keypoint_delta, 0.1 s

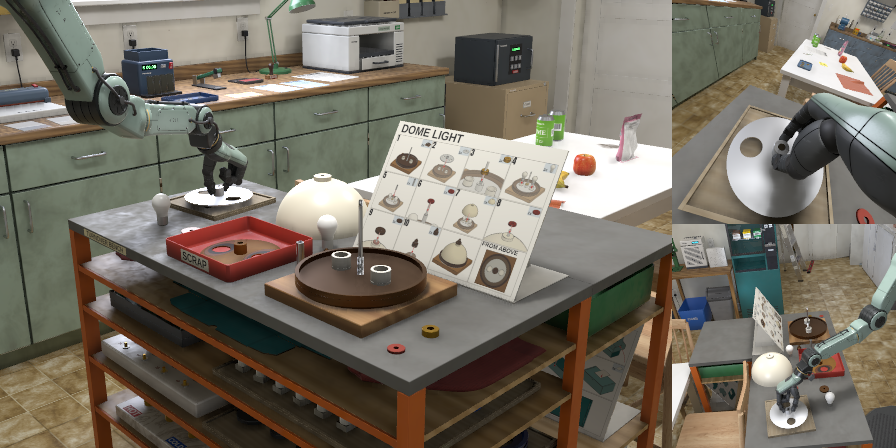R -310 560 2001, -23 94 25, 73 0 68, 10, tips 19 35 148, 22 76 149, 8 52 82, -14 49 73. Base. Camera 606, 0 31 95, 100 1 0

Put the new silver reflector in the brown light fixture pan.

R500499500507500507493500494t502518495i503482494m500500497r500501498 B500500500
